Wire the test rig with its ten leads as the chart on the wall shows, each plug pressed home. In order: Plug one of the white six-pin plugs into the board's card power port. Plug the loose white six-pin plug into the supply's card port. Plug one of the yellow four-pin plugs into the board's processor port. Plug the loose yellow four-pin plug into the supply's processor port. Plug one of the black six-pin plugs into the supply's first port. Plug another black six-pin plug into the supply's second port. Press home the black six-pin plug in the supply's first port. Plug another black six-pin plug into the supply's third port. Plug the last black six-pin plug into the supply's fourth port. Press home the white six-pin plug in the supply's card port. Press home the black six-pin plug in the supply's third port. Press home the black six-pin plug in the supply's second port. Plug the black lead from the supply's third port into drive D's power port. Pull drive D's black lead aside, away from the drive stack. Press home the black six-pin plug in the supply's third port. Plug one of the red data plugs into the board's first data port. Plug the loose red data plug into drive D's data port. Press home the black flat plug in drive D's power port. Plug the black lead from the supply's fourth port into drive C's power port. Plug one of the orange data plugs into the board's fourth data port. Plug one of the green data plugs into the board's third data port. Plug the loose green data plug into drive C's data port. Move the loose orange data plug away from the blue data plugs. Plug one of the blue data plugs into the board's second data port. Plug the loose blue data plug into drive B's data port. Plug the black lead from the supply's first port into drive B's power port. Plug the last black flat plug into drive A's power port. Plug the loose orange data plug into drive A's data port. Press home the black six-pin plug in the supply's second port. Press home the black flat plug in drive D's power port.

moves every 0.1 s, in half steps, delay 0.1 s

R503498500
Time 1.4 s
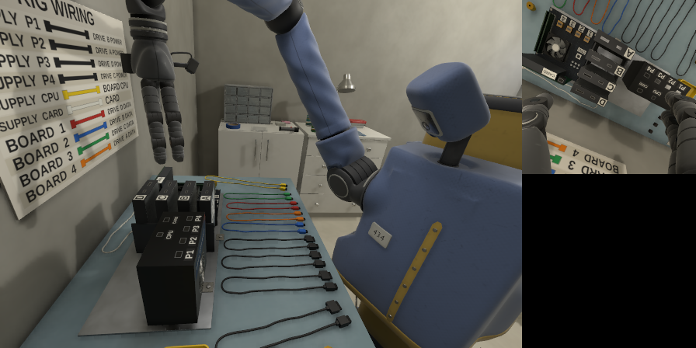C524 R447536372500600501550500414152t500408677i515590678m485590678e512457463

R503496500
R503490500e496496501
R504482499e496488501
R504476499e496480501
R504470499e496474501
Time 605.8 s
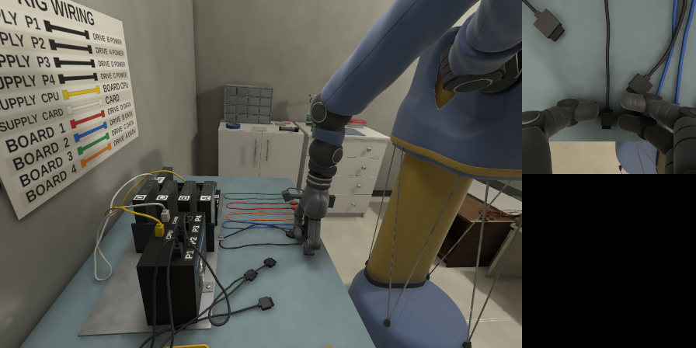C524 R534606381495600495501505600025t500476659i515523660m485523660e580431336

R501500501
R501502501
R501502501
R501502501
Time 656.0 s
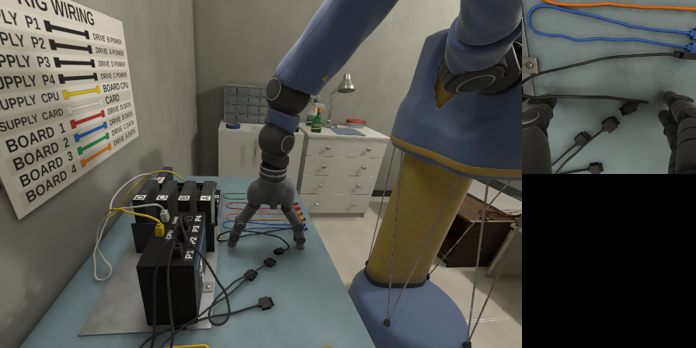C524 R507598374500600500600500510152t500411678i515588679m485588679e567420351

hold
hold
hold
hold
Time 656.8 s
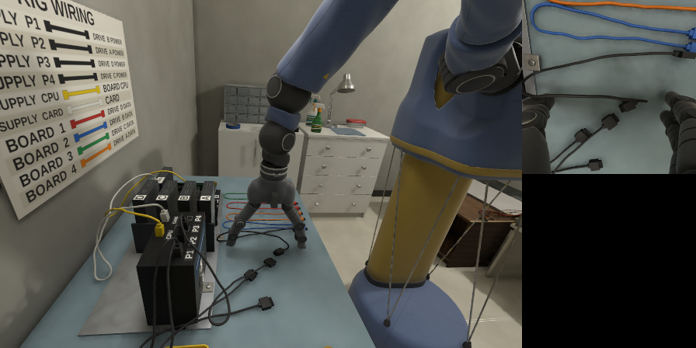C524 R507596373500600500599500512150t500413677i515586678m485586678e568419351

R506478497503468500500t500509500i500489500m500489500
R506486500501464501500t500507500i500489500m500489500
R504490501500464500500t500506500i500489500m500489500e506512486
R504490504500464500500t500506500i500489500m500489500e503512489
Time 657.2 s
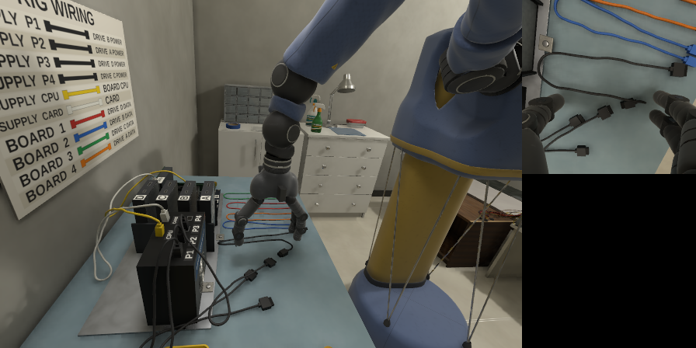C524 R508592372499600501594501534122t500425677i515570678m485570678e574418348

R506490506501462501500t500507500i500489500m500488500e507514485
R507490504501462501500t500508500i500488500m500488500
R507492502501464501500t500508500i500488500m500488500
R506492503500464500500t500508500i500488500m500488499
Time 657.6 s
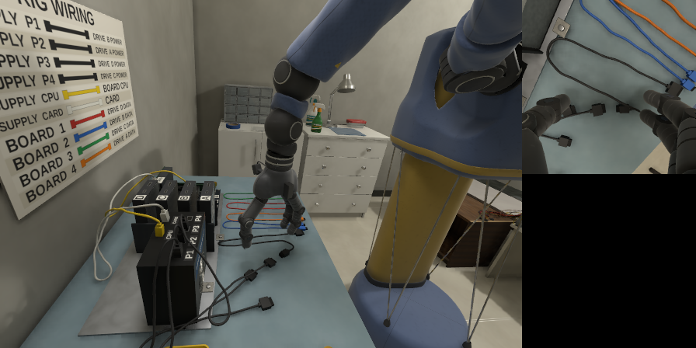C524 R509590373498600501581500559099t500434677i515556678m485556678e577419344

R506492506500464500500t500509499i500488494m500488493
R506492506501464501500t500509499i500488488m500488487
R506492503501462501500t500510500i500487483m500488484
R506492503501462501500t500510498i500489488m500490489e504512490
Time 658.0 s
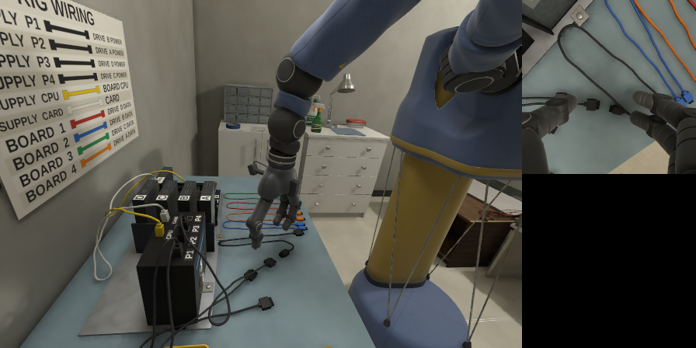C524 R510589373498600502561500579072t500445676i515539669m485539668e581422340

R506492503499464501500t500512491i500497494m500497495e502512493
R504492504499464501500t500512486i500497499m500497499e503516489
R506492506501464501500t500512485e504518487
R507492504501464501500t500508495i500498499m500498499
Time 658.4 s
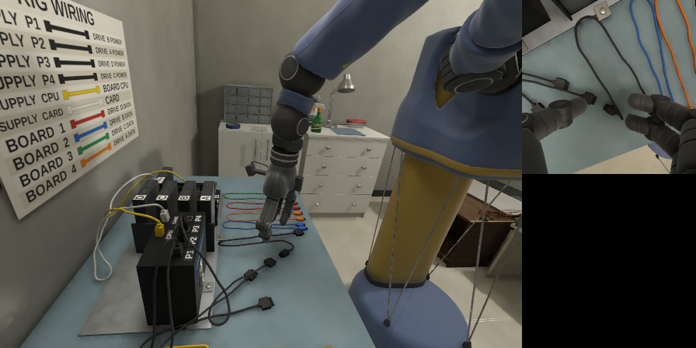C524 R511588373496600501537500593048t500461665i515532660m485532660e583423338

R507492504500462500500t500499504i500497499m500497499
R506492506499462501500t500497502i500500499m500499500
R504492504499464501500t500501495m500501500
R506492503500464503500t500504494i500501500m500501500
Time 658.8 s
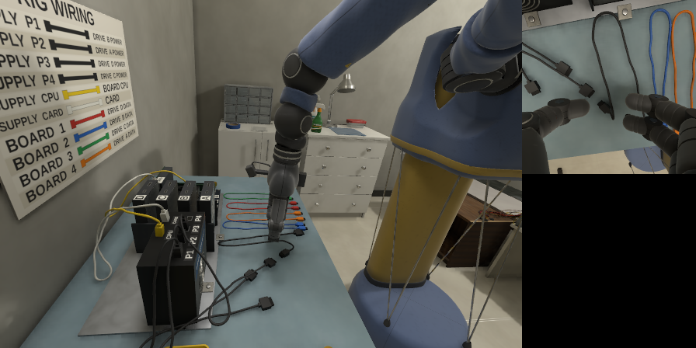C524 R512587374495600500509500600044t500463664i515530660m485530660e586425335

R506492503501466501500t500501498
R504492504500478500500i500499500m500498499
Rt500502499i500500501m500500501
Rt500503499m500500501
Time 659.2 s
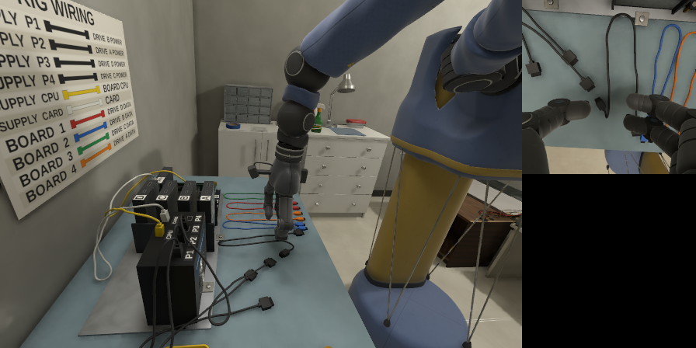C524 R512586374495600500489500599042t500465660i515530660m485530659e588427332

R501498501
R503502500t500505500i500496500m500496500
R504522499500500497500t500505500i500495500m500494500e476518504
R501544499500500494500i500495500
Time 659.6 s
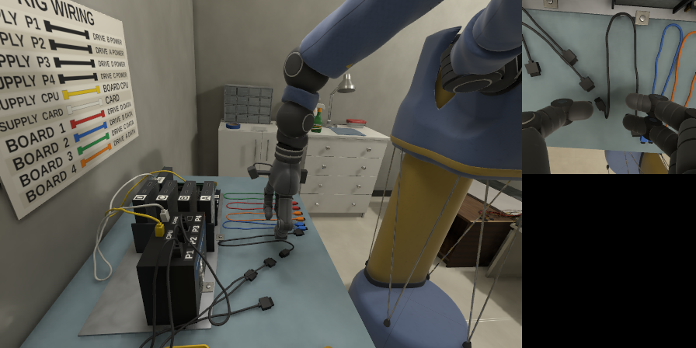C524 R512587374495600499489500599036t500470659i515529660m485528660e588428333

R500552500500502494500t500503500i500495500m500495500
R503550500500502494500t500503500i500495500m500496500
R504536499t500503500
R503524503t500503500
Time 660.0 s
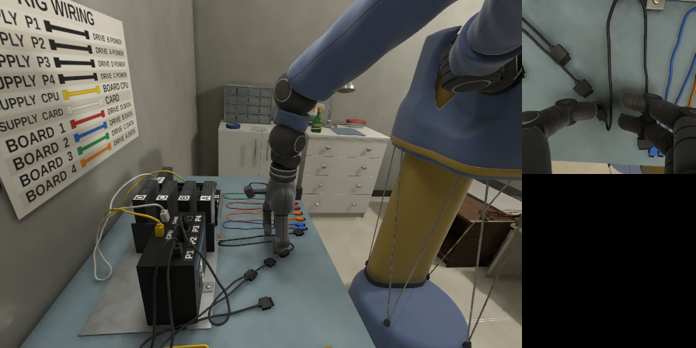C524 R513599373500600500490500600026t500474659i515522660m485522660e581434333

R503510503t500500499i500498499m500498499
Rt500502500i500500499m500500499
R501496501i500501500
Ri500501500m500501500
Rt500504500i500496501m500496501
Rt500505500
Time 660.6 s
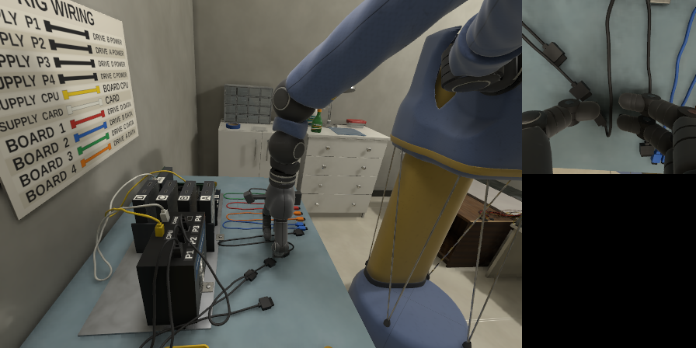C524 R513601373500600500490500600022t500477659i515522660m485521660e580437333

Ri500495500m500495500
Rt500504500i500495500m500495500
Rt500503500i500495500m500495500
Rt500503500i500495500m500495500
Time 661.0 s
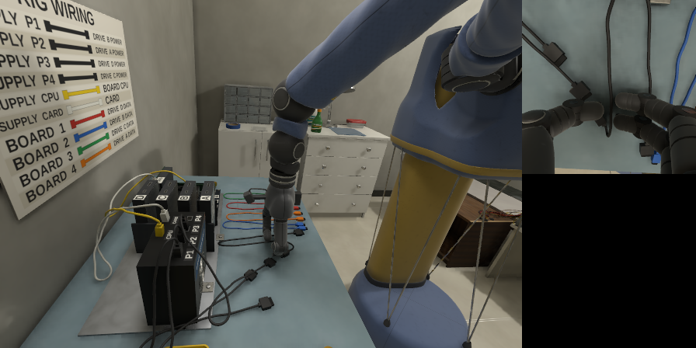C524 R513601373500600500490500600011t500482659i515516660m485516660e580437333

Rt500504500i500495500m500495500
Rt500504500i500495500m500495500
Rt500504500i500495500m500495500
Rt500505499i500494499m500494499
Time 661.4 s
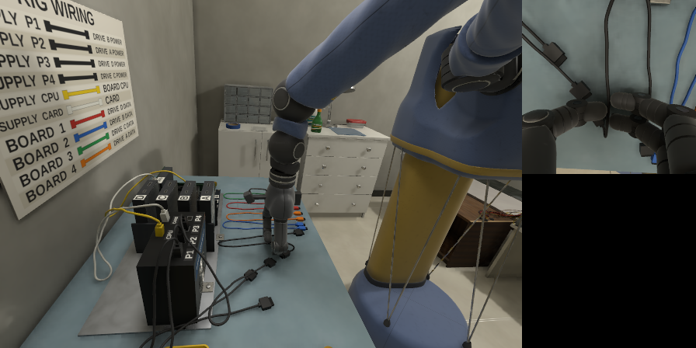C524 R513601373500600500490500600002t500486659i515510661m485510661e580437333

Rt500505499i500494499m500494499
Rt500501499i500498499m500498499
Rt500503497i500497498m500497498
Rt500506496i500495497m500495497
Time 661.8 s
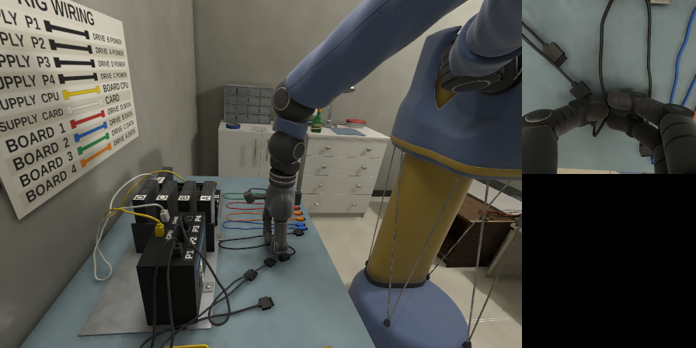C524 R513601373500600500490500600000t500488660i515507661m485507661e580437333

Rt500507496
hold
hold
R504484501
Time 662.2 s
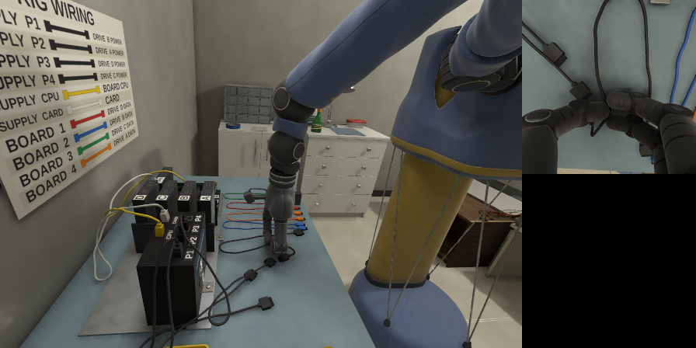C524 R513601373500600500490500600000t500489659i515506660m485507660e580437333

R507470502
R508462503e507476507
R507460502
R504458501
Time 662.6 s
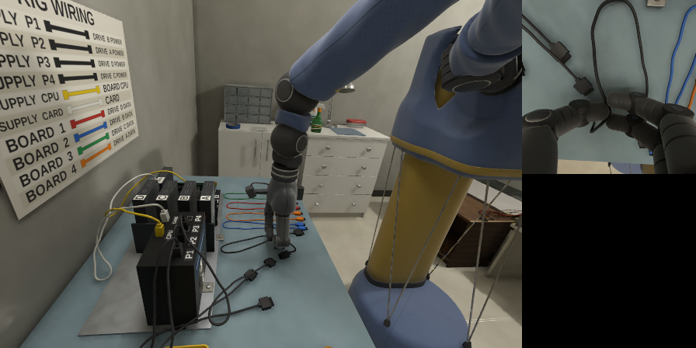C524 R514596373499600500490500600000t500489659i515506660m485507660e582433333

R504460499
R503474500
hold
hold
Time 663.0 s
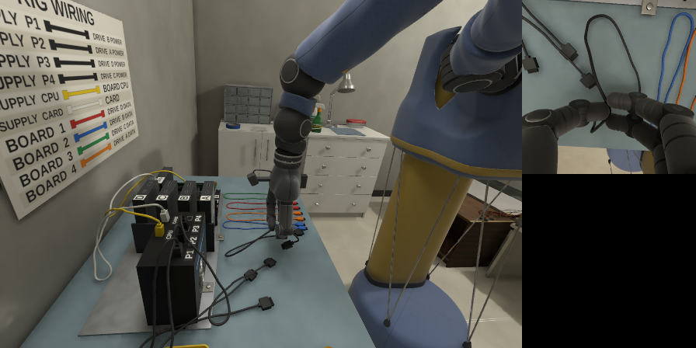C524 R514589373499600500490500600000t500489659i515506660m485506660e585428334

hold
R503496503
hold
R504502504500492500500
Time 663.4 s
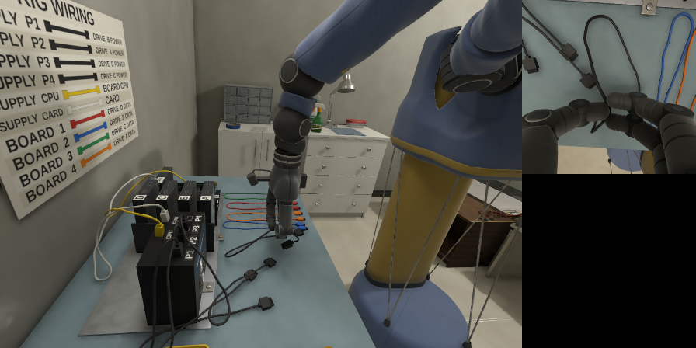C524 R514589373500600500490500600000t500489659i515506660m485506660e585428334

R506514509500478500500
R505524514500470500500
R505526517500466500500
R507526516500468500500
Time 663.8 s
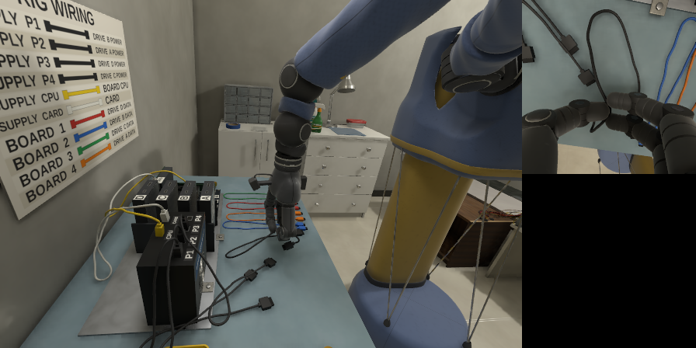C524 R515593375500600500477500597000t500489659i515506660m485506660e585432332

R508526514499472501500e482534496
R506524511499480501500
R503522506
R501516501500498500500
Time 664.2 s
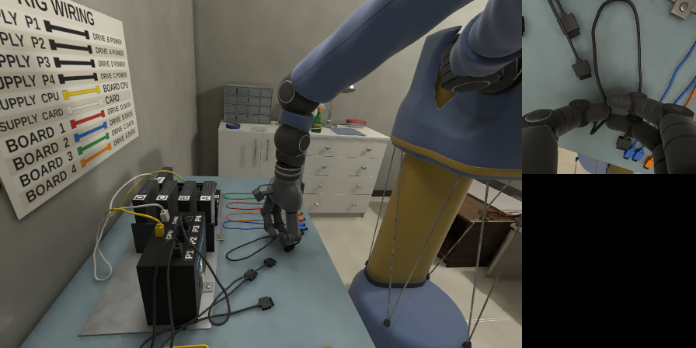C524 R516599377500600500457500590000t500489659i515506660m485506660e582439331

R501506501
hold
R503496503
hold
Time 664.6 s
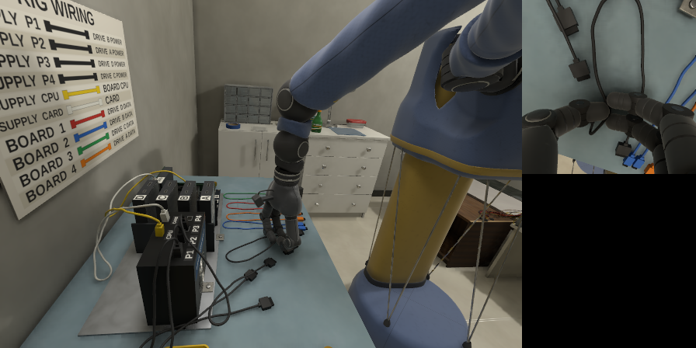C524 R516601377500600500457500590000t500489659i515506660m485506660e581441330

hold
Rt500505497
Rt500500498i500502499m500502499
Rt500490500i500513500m500513500
Rt500483501i500520500m500520500
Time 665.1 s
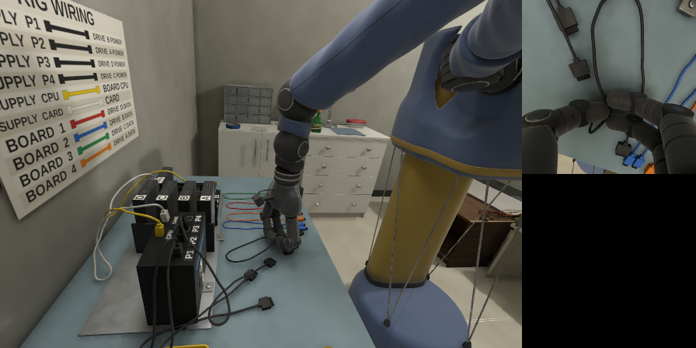C524 R516601377500600500457500590000t500489659i515507660m485507660e582441330

Rt500484502i500518500m500518500
hold
Ri500504500m500504500
Rt500499499
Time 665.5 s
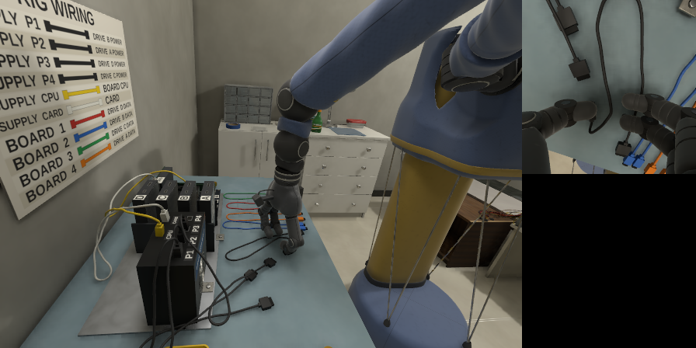C524 R516601377500600500457500590032t500472660i515526660m485526660e582441330

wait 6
R501494501
R501486501
R503476503500502500500
R506470503499514501500
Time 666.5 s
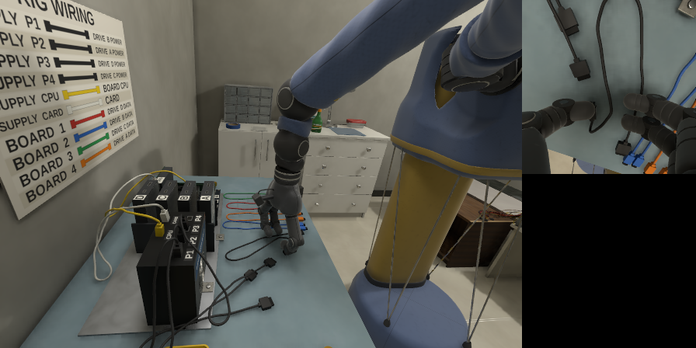C524 R516600377500600500457500590034t500471659i515527660m485527660e582440330

R508468503499526501500
R510470502500532503500
R511472503499534504500e508472509
R511472503499534504500
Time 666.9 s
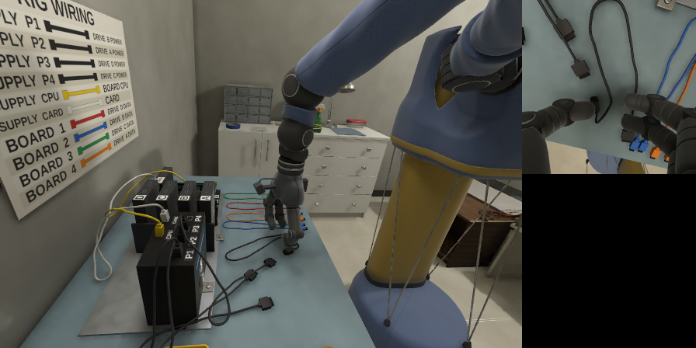C524 R517595377498600499472500596034t500471659i515527660m485527660e585434331

R510474504500536503500
R510474502500536503500
R510476502500532503500
R507482502500520503500
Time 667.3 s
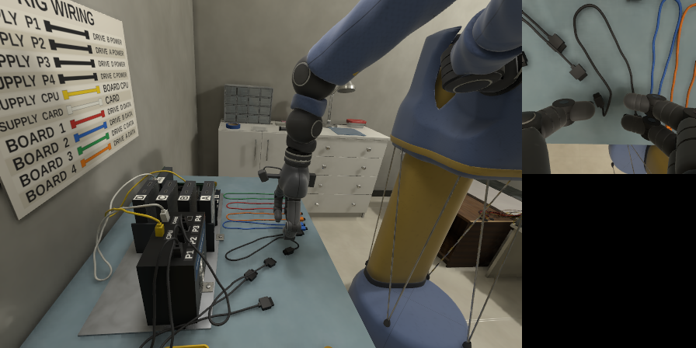C524 R519589378495600499499501600034t500471659i515527660m485527660e588427332

hold
hold
hold
R504500501500516500500t500498500i500502500m500502500
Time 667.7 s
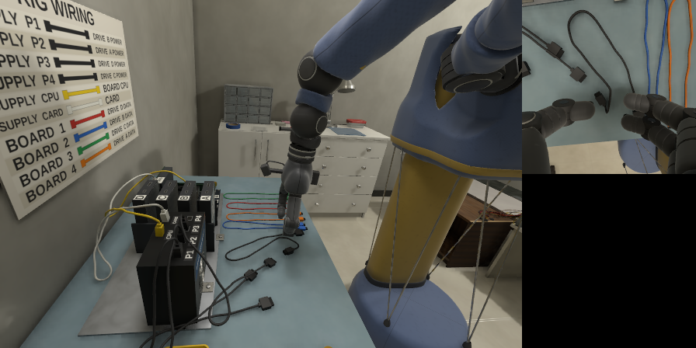C524 R519588378494600500508501600034t500471659i515527660m485527660e590426332

R506500500500530500500e490496507
R506500500500536500500
R506500500500538500500m500501500
R506500500500538500500
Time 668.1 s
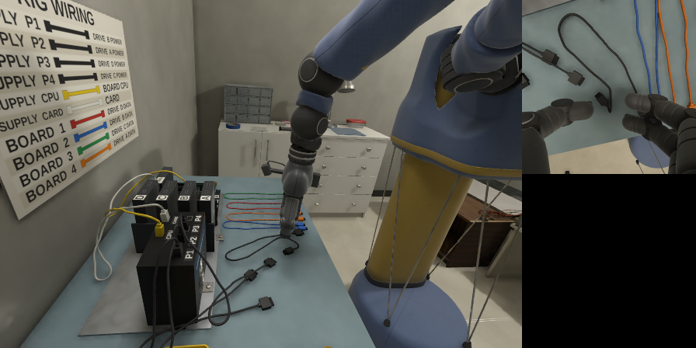C524 R520588377494600501525501597037t500469659i515529660m485529660e589424333

R506500500500536500500
R506502500500536500500
R506502500500536500500
R506500500500536500500e484496513
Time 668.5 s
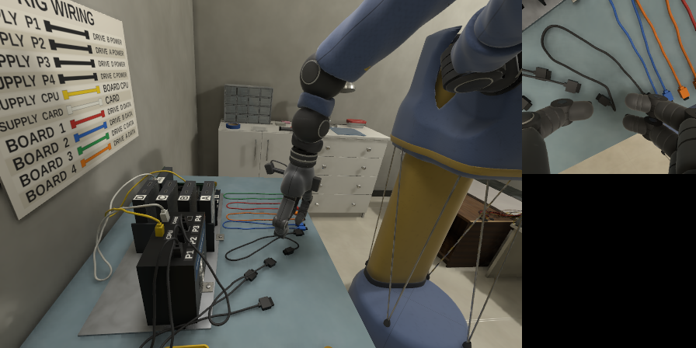C524 R521589377495600503551500586038t500469659i515529660m485529660e589423334

R506500500500538500500
R504500501500538500500
R506500500500536500500
R506500500500536500500
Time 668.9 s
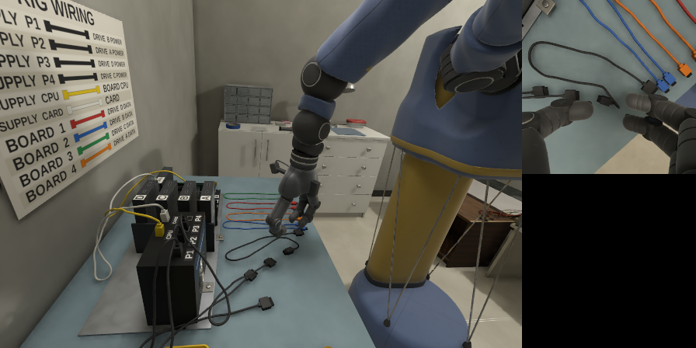C524 R522590377496600504573500568038t500469659i515529660m485529660e588421336

R506500500500536500500
R506500500500536500500
R506500500500536500500e481496515
R503500500500538500500
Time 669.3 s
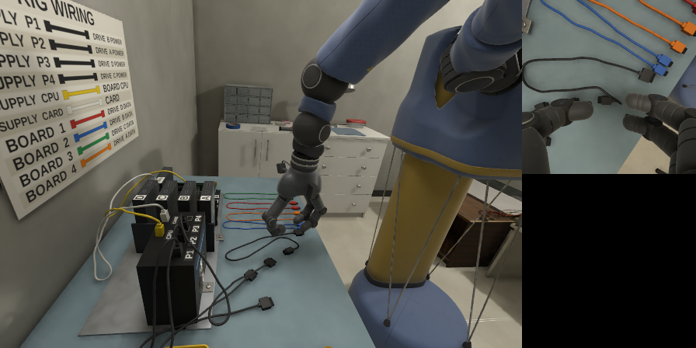C524 R523591376497600505589500545038t500469659i515529660m485529660e587419338

R504500499499538499500
R506502500499536499500
R506502500500536500500
R506500500500536500500
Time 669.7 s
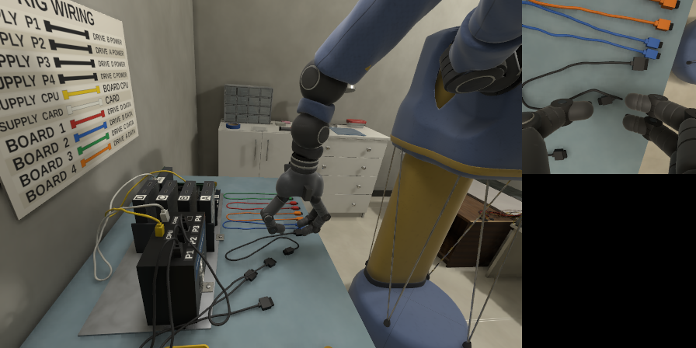C524 R523592376499600505598500519038t500469659i515529660m485529660e583417341

R506500500500536500500
R504500501500536500500
R503500500500536500500e479498518
R506500500500536500500
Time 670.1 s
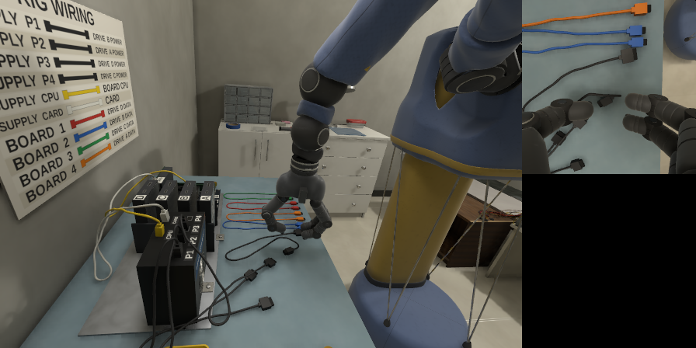C524 R524592376501600505600500491038t500469659i515529660m485529660e581415344

R506502500500538500500
R506500500500538500500
R506500500500536500500
R506500500500536500500
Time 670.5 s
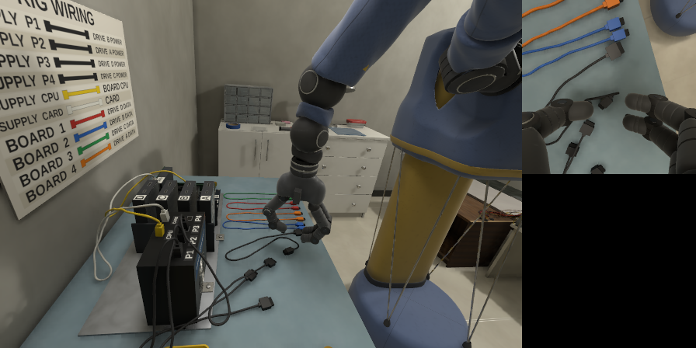C524 R525593375502600505593500463038t500469659i515529660m485529660e578413347

R504500501500536500500e474498519
R504500501500536500500
R506502500500536500500
R506502500500538500500
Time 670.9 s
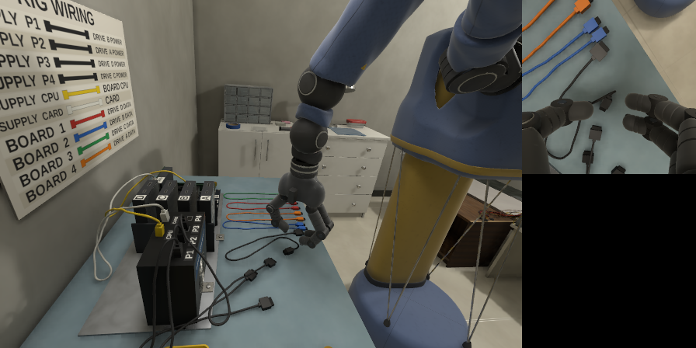C524 R525594375503600504579500439038t500469659i515529660m485529660e575411351

R506500500500538500500
R506500500500536500500
R504500501500534500500
R503498503500522500500
